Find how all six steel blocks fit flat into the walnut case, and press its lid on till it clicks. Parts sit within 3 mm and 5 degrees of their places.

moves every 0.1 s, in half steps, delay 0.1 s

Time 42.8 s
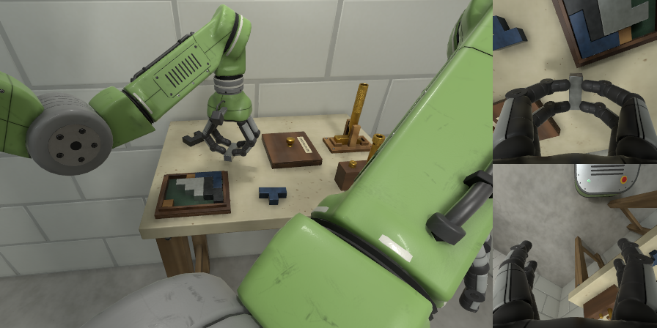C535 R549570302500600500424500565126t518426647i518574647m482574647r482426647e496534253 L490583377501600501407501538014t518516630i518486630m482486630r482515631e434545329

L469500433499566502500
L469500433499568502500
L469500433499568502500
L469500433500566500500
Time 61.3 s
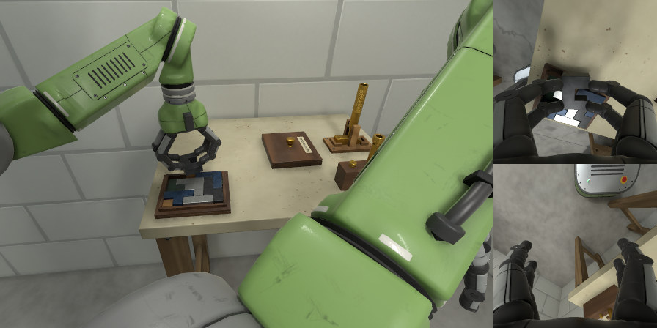C535 R549570302500600500424500565126t518426647i518574647m482574647r482426647e496534253 L468584367500600500591499542033t518525630i518477630m482476630r482525631e416537313

L472506469500538500500
L479512477499526502500
L487510487499514502500e489494488
Le496494495
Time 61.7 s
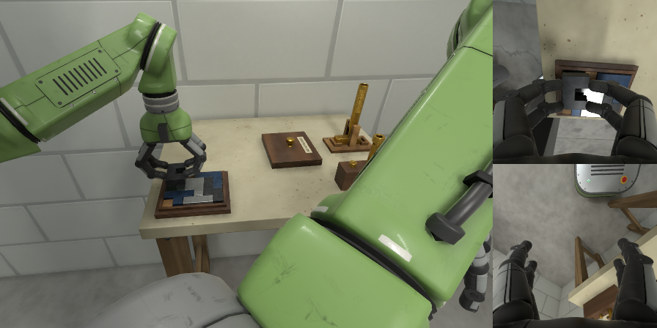C535 R549570302500600500424500565126t518426647i518574647m482574647r482426647e496534253 L462586360500600500599500512033t518525630i518477630m482476630r482524631e409535305

hold
hold
L498498499
L498500499
L498504499
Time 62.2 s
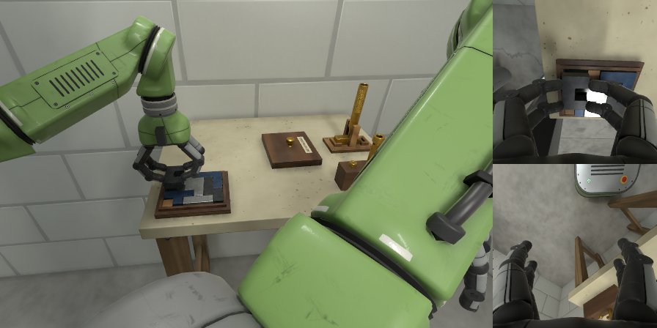C535 R549570302500600500424500565126t518426647i518574647m482574647r482426647e496534253 L462586360500600500599500512033t518525630i518477630m482476630r482525631e409535305

L500504500
L500502500
L498504499
L498506499
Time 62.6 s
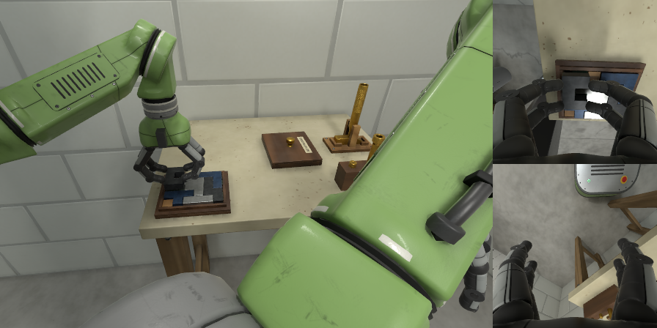C535 R549570302500600500424500565126t518426647i518574647m482574647r482426647e496534253 L462587360500600500599500512033t518525630i518477630m482476630r482525631e409535305

L499508497
L499510497
L498508499
L500506500
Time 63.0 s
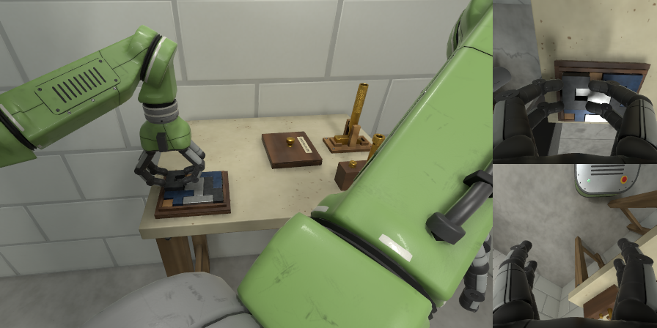C535 R549570302500600500424500565126t518426647i518574647m482574647r482426647e496534253 L462590360500600500599500512033t518525630i518477630m482476630r482525631e409536305

hold
hold
hold
L498500499t500497499i500505498m500505499r500494498
Lt500501500i500501500m500501500r500499500
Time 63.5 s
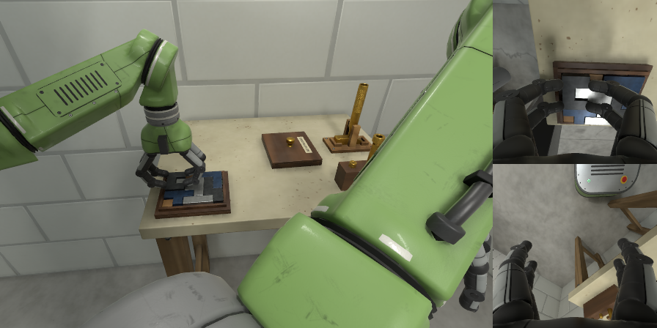C535 R549570302500600500424500565126t518426647i518574647m482574647r482426647e496534253 L462590360500600500599500512033t518525630i518477630m482476630r482525631e409537305

Li500499500m500499500r500501500
Lt500502500i500498500m500498500r500502500
Lt500505500i500494500m500494500r500506500
Li500494500m500494500
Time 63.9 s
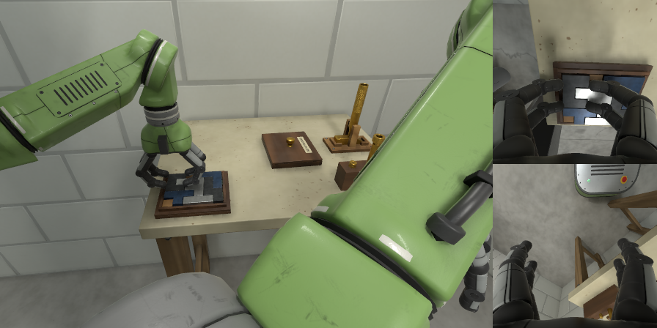C535 R549570302500600500424500565126t518426647i518574647m482574647r482426647e496534253 L462590360500600500599500512034t518526630i518476630m482476630r482525631e409537305

Lt500503500
hold
hold
hold
L501492498
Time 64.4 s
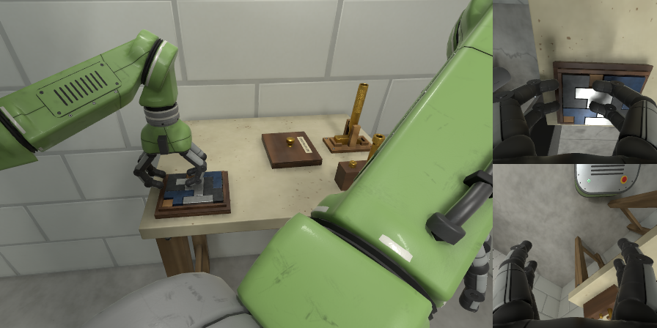C535 R549570302500600500424500565126t518426647i518574647m482574647r482426647e496534253 L462590360500600500599500512044t518531630i518470630m482470630r482530631e409537305

L504482500
L521474511
L545470523
L568476535
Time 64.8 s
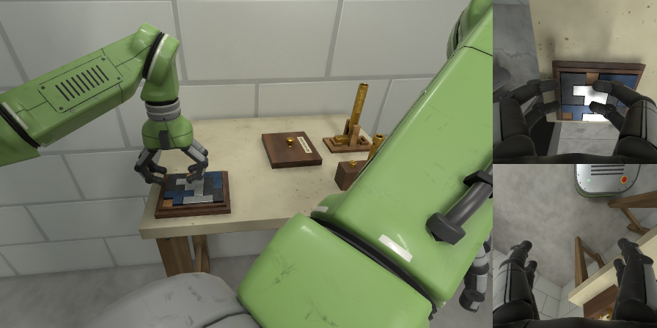C535 R549570302500600500424500565126t518426647i518574647m482574647r482426647e496534253 L464587361500600500599500512045t518531630i518470630m482470630r482530631e410536307

L584484543
L591490550
L594494549
L594496549501498498500
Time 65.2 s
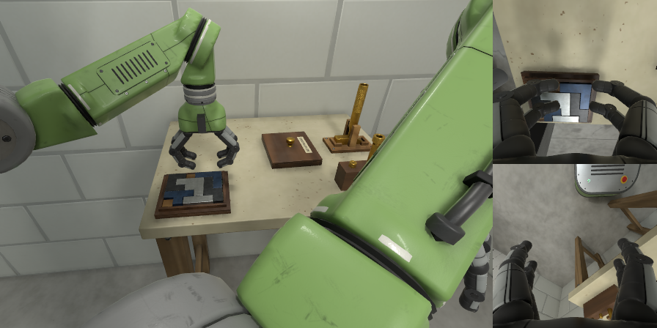C535 R549570302500600500424500565126t518426647i518574647m482574647r482426647e496534253 L483584372499600500599501512045t518531630i518470630m482470630r482530631e429534324

L594496549
L594496549
L594496549
L594496549
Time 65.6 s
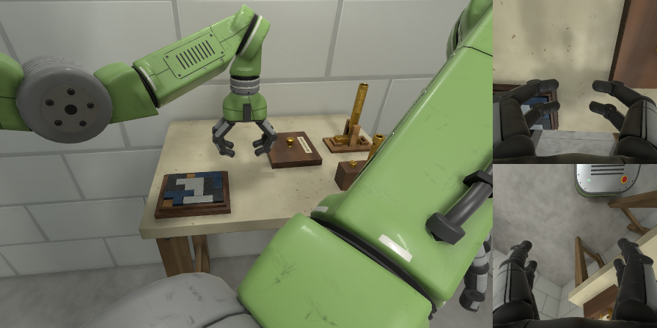C535 R549570302500600500424500565126t518426647i518574647m482574647r482426647e496534253 L504583382499600499599501513045t518531630i518470630m482470630r482530631e447530337

L594494549
L589494546502498497500
L576496540
L555500529
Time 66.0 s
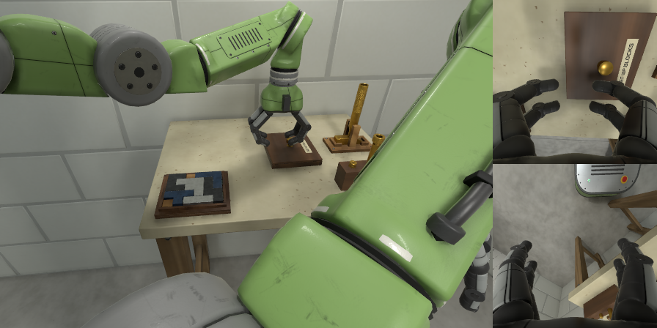C535 R549570302500600500424500565126t518426647i518574647m482574647r482426647e496534253 L522583391498600499599502513045t518531630i518470630m482470630r482530631e460523346

L533506516
L515508507
L503504502
hold
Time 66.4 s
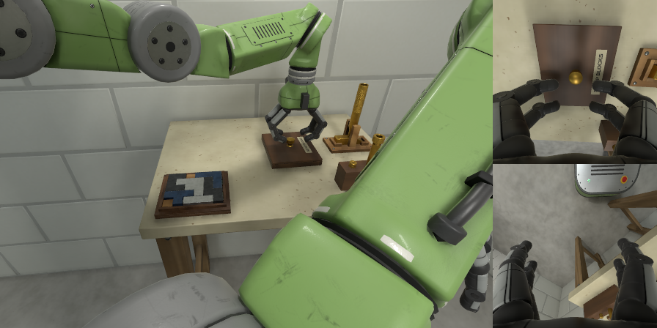C535 R549570302500600500424500565126t518426647i518574647m482574647r482426647e495534253 L530584396499600500599501513045t518531630i518470630m482470630r482530631e468518351

hold
hold
hold
L497500501
hold
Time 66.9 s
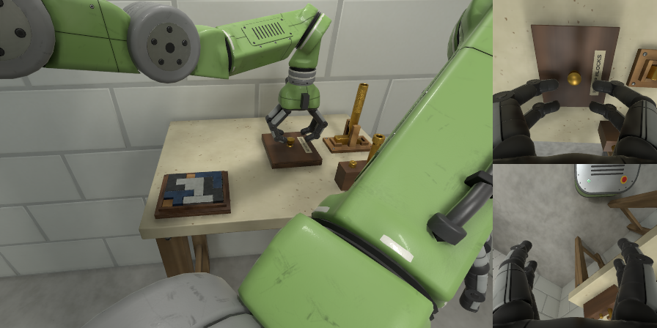C535 R549570302500600500424500565126t518426647i518574647m482574647r482426647e496534253 L531584396500600500599500513045t518531630i518470630m482470630r482530631e468518351

hold
hold
L496516500t500497500i500501500m500501500r500499500
L496532500t500495500i500504499m500504499r500496499
L496534500t500496500i500502500m500502500r500498500
